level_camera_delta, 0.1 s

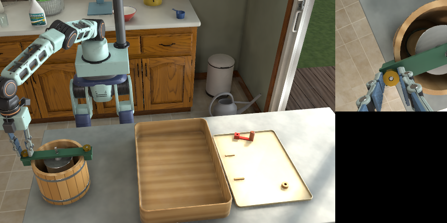R -525 875 900, 0 100 0, 100 0 1, 27. Base. Camera 1092, 0 61 79, 100 0 0

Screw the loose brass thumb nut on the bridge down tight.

R500498500500500500492 B500500500
